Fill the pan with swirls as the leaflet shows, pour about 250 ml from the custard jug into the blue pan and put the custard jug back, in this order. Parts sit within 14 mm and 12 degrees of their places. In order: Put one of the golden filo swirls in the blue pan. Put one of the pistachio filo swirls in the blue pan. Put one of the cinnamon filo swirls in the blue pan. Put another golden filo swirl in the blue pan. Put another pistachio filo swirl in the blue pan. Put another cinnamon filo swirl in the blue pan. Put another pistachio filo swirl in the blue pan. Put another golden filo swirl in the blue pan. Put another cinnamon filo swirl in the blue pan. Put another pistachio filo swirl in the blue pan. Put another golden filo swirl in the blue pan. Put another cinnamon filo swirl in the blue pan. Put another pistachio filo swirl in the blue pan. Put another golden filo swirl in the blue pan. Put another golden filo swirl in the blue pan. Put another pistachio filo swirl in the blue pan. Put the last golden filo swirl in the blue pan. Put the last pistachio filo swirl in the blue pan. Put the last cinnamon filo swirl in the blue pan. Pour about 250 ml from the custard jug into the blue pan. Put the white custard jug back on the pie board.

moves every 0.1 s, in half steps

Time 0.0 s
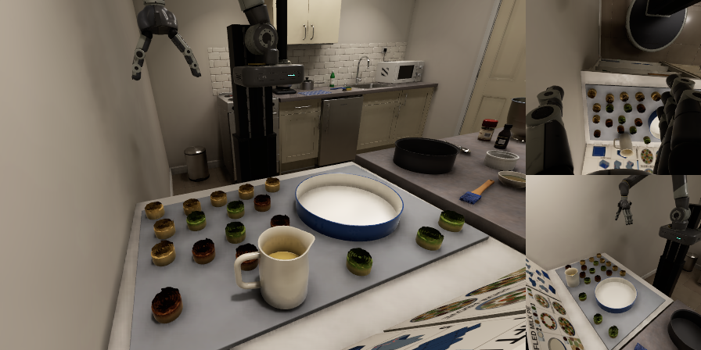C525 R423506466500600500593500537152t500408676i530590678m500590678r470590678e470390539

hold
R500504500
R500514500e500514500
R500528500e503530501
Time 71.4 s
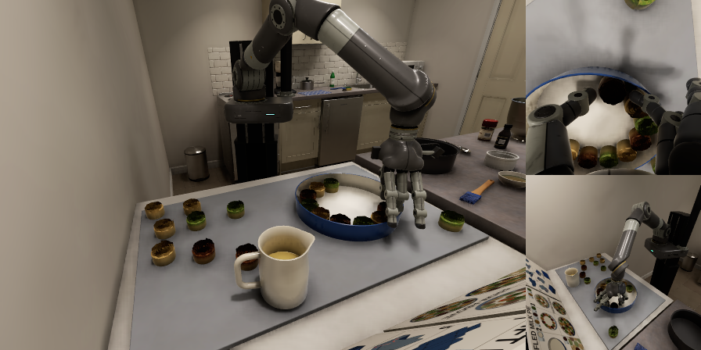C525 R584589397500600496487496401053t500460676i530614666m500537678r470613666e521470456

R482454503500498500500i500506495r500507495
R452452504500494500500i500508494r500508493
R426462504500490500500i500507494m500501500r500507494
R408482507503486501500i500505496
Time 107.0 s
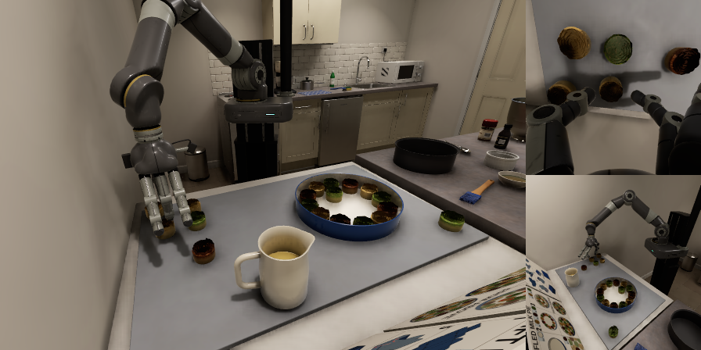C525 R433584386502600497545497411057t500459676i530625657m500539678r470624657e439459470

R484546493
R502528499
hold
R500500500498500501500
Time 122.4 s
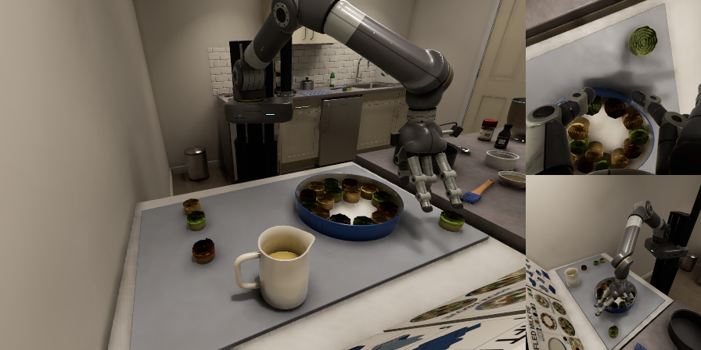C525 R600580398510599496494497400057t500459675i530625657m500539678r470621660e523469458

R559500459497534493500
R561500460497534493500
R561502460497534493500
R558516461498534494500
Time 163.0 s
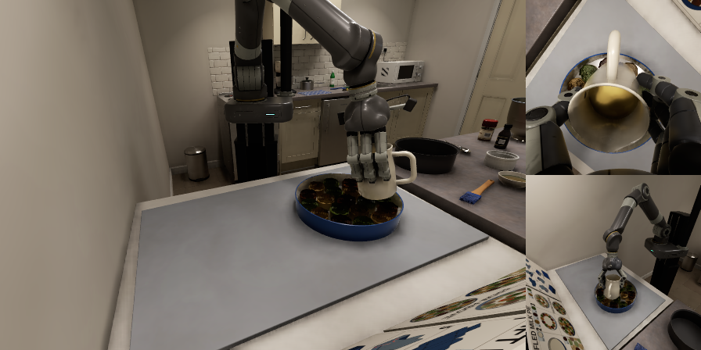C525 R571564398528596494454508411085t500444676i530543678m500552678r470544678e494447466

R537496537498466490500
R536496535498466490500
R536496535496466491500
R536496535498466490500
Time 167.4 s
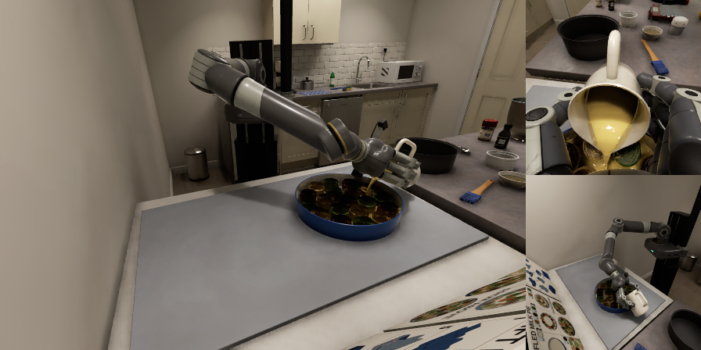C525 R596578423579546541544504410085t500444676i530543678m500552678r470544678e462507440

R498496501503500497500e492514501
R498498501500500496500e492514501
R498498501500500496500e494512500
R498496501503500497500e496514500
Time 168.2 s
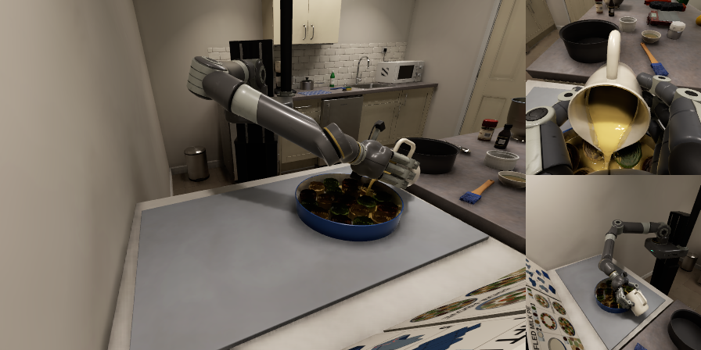C525 R595577423581542542544503410085t500444676i530543678m500552678r470544678e460512440

R497496499503500497500
R497498499502500495500
hold
R497496499500500496500
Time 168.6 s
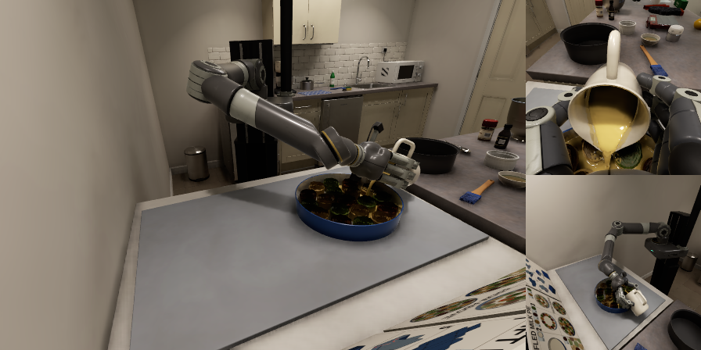C525 R595578423582540542544503410085t500444676i530543678m500552678r470544678e459514441

R498496501502500495500
R498498501
R497498499503500497500
R496498500502500495500
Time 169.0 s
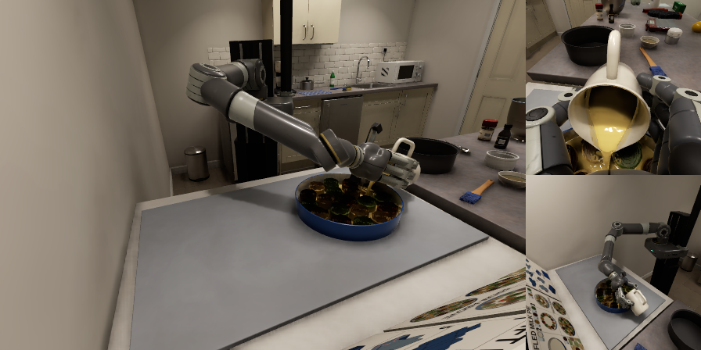C525 R595577423583537542544503410085t500444676i530543678m500552678r470544678e459516441

hold
R498496501500500496500
R498496501502500495500
hold
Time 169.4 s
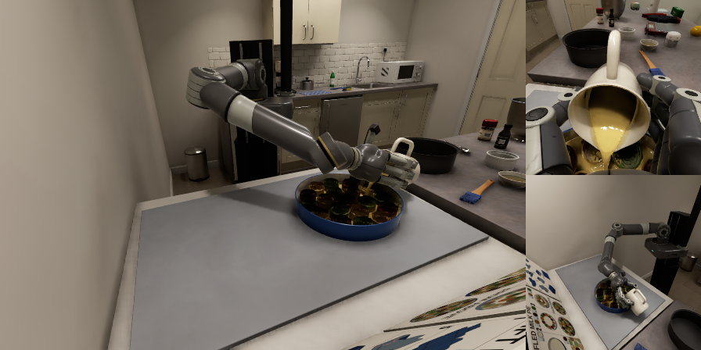C525 R595577423584534543545503411085t500444676i530543678m500552678r470544678e458518441

R497498499503500497500
R497498499502500495500
hold
R496496500502500495500
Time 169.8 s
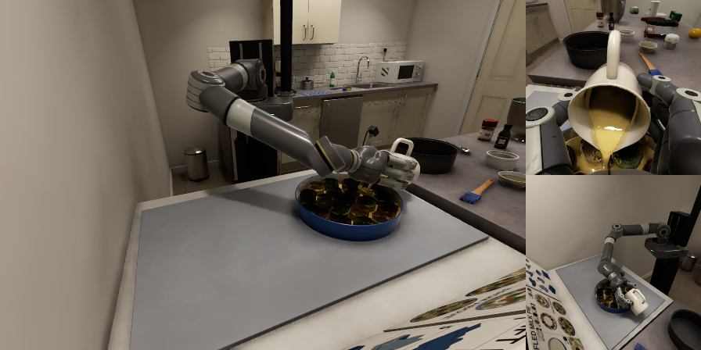C525 R594577423584532543545503411085t500444676i530543678m500552678r470544678e457520441

R496496502502500495500
R498498501502500495500
R498498501
R497498499500500496500
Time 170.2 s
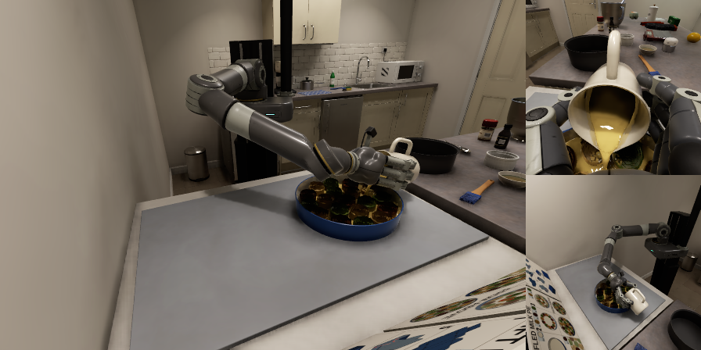C525 R594577423585529543545503411085t500444676i530543678m500552678r470544678e456523442

R497498499502500495500
R497498499
R497498499502500495500
hold
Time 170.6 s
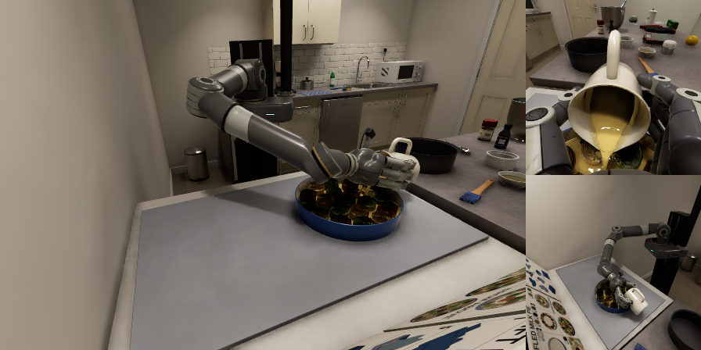C525 R594577422586526544545502411085t500444676i530543678m500552678r470544678e456525442

R496498502500500496500
R496498502502500495500
hold
R497498499501500497500
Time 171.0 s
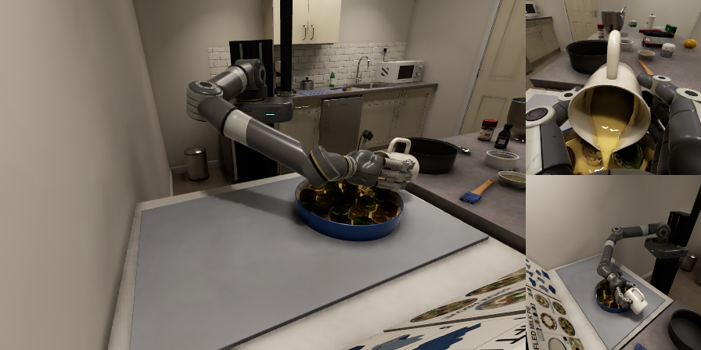C525 R593577422587523544545502411085t500444676i530543678m500552678r470544678e455527442

R497498499501500497500
R497498499501500497500
R498496501501500497500
R498498501500500496500
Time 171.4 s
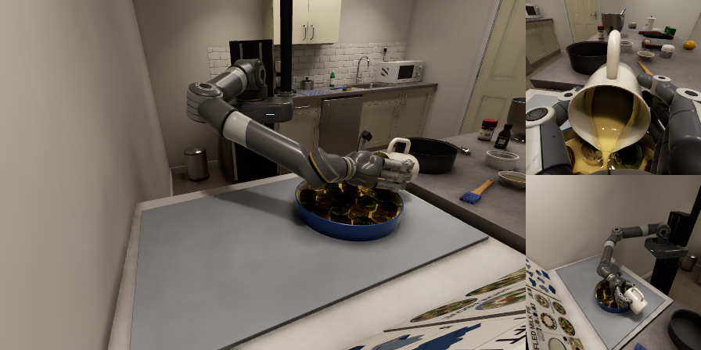C525 R593577422587521544545502411085t500444676i530543678m500552678r470544678e455528443

R498498501502500495500
R497498499
R497498499501500497500
hold
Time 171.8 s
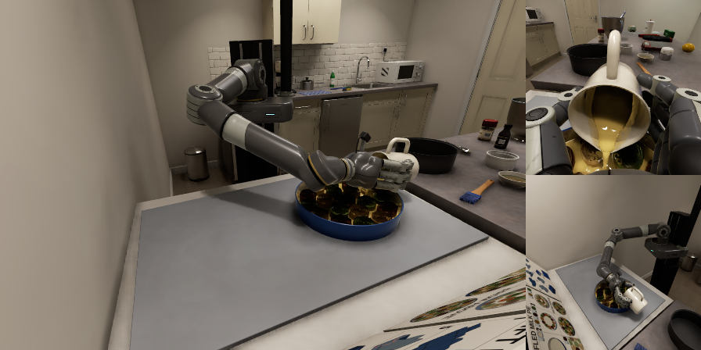C525 R592577422588519544545502411085t500444676i530543678m500552678r470544678e455530443

R498498501501500497500
hold
R499498498501500497500
hold
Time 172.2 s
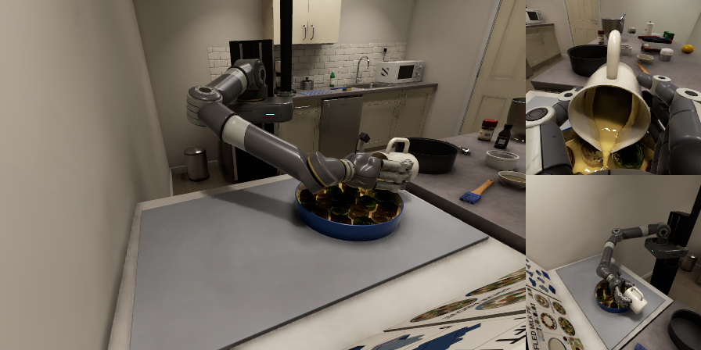C525 R592577422588517544545501411085t500444676i530543678m500552678r470544678e454531443

hold
R499498503
hold
hold
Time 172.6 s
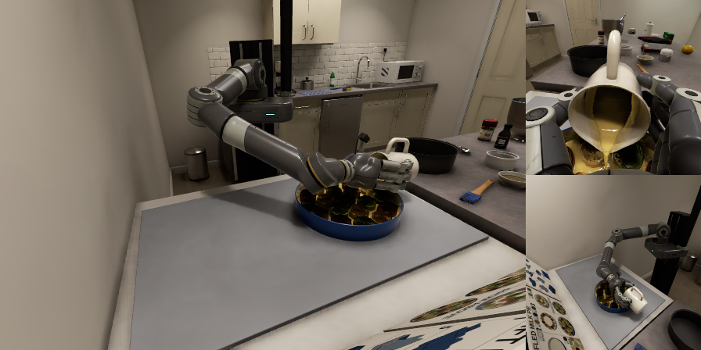C525 R592577422588517544545501411085t500444676i530543678m500552678r470544678e454531443

hold
R503498501498500505500
R508496503495500513500
R511496506492500523500
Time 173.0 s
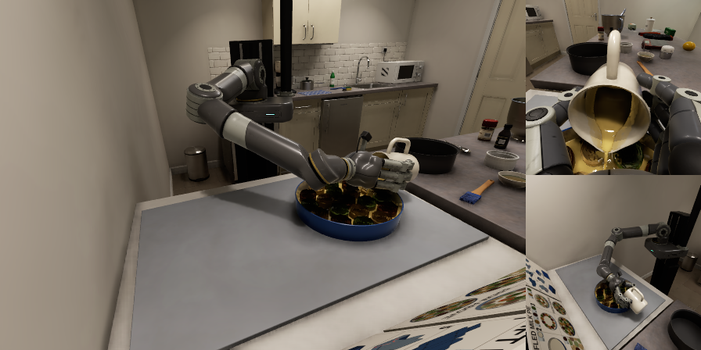C525 R593577422587522544545502411085t500444676i530543678m500552678r470544678e455527442

R514496507488500529500
R513496505486500529500
R513496505489500531500
R511498506489500531500
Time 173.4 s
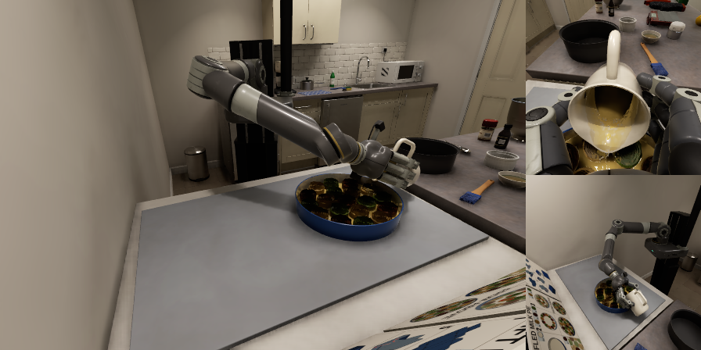C525 R596577423579545541544504410085t500444676i530543678m500552678r470544678e462508440

R511496506488500529500
R510488504488500529500
R510478504488498529500
R508466503488498529500
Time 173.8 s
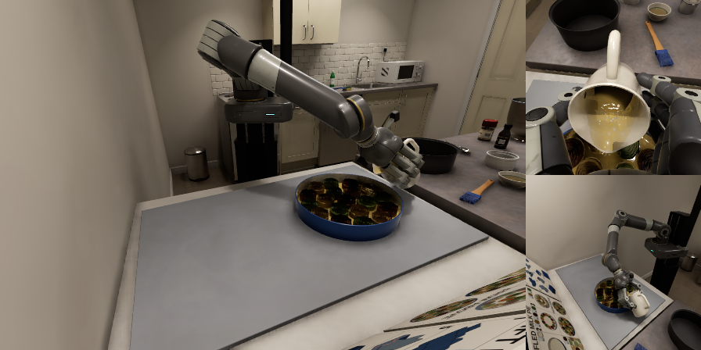C525 R598576424567565536543506410085t500444676i530543678m500552678r470544678e473489442

R505456502489500531500
R503450501489500531500
R503452501488500529500
R500464500489500522500
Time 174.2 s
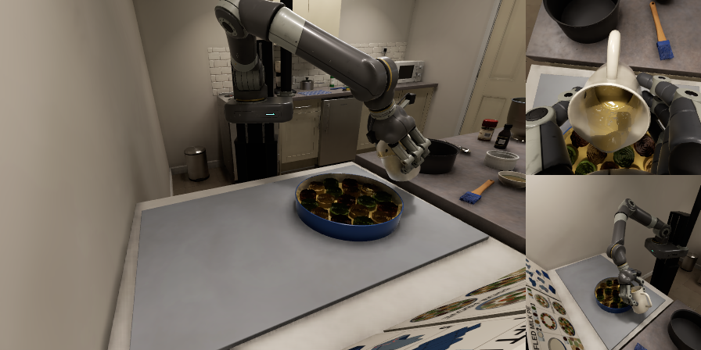C525 R599567425550582529541507409085t500444676i530543678m500552678r470544678e487469449

R497478497493502516500
R487488488496510510500e508478514
R474494478497520508500
R464496471499528507500
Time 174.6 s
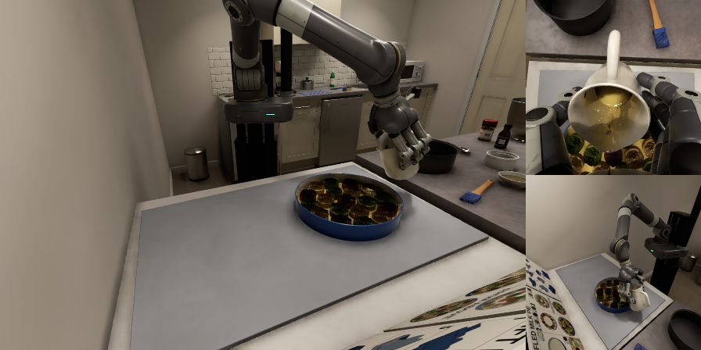C525 R596564422544587522533507406085t500444676i530543678m500552678r470544678e489462453

R461496468499534509500
R460496467497534510500
R463496468497534510500
R460494467500534511500
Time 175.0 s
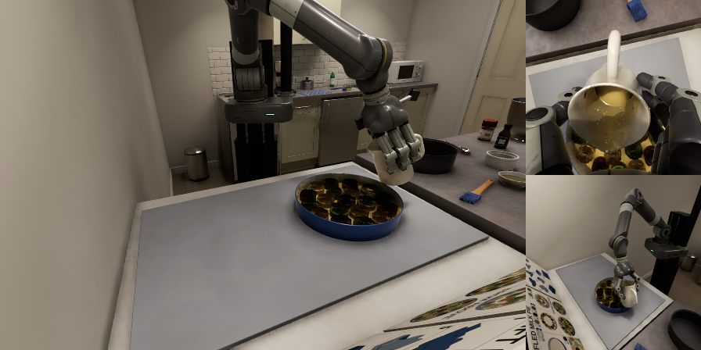C525 R587564414541591510506508400085t500444676i530543678m500552678r470544678e488455459

R460496467502534510500
R461496464502536510500
R462496466500534511500
R462494466500534511500
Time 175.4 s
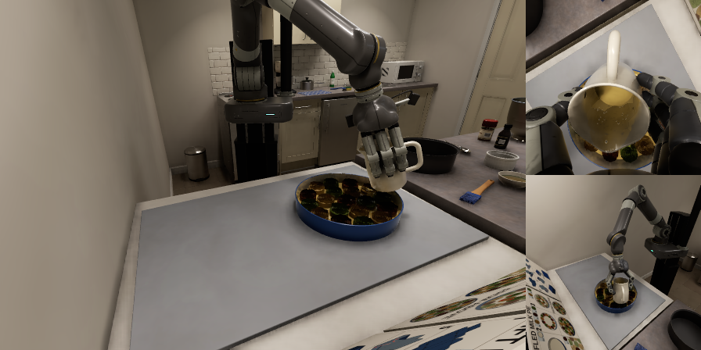C525 R579564406535594501479509403085t500444676i530543678m500552678r470544678e491450463

R460496467502534510500
R460496465503534507500
R461496464503536507500
R461496464503536507500
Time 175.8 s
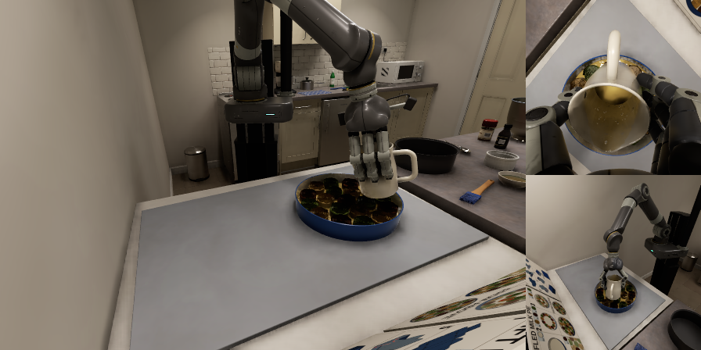C525 R570564398528596494452509413085t500444676i530543678m500552678r470544678e494447466

R462496466503534507500
R460498465505534507500e506504498
R461496464504534505500e505506496
R459498463504536505500e508504494
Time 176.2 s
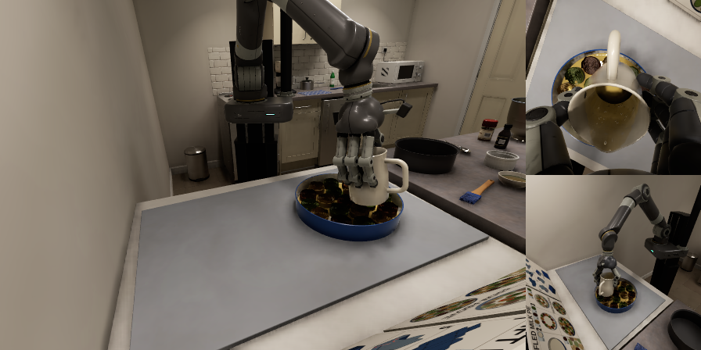C525 R561564389521597491430509429085t500444676i530543678m500552678r470544678e496448465

R462496466504536505500e510506494
R462498466504536505500
R461498464503534503500
R459496463505534502500
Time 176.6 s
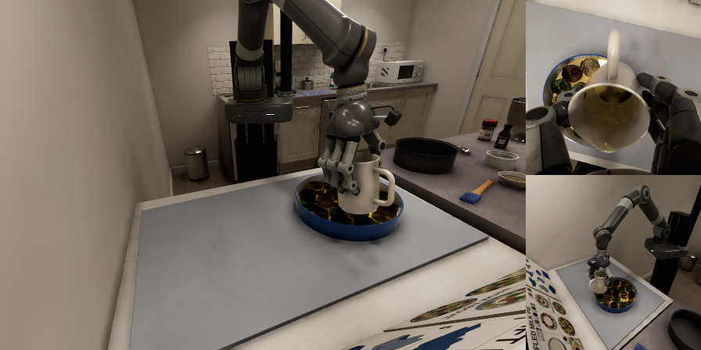C525 R553564381516598490413509451085t500444676i530543678m500552678r470544678e497450464

R459498463503536503500
R461498464503536503500
R461498464503536501500
R459498463503536501500
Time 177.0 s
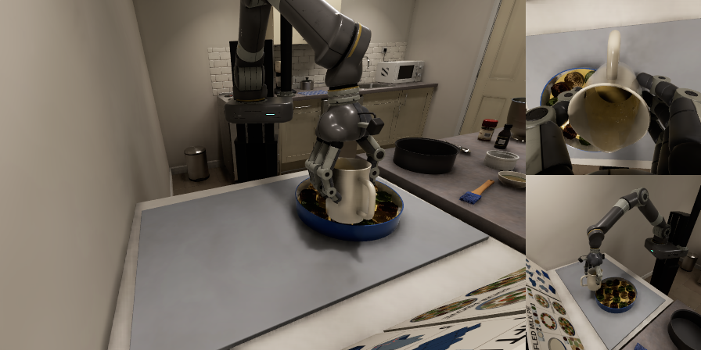C525 R544564373511599490403509478085t500444676i530543678m500552678r470544678e499453461

R457498464503534501500
R461498462503534501500
R461498464502536499500
R461498464502536499500
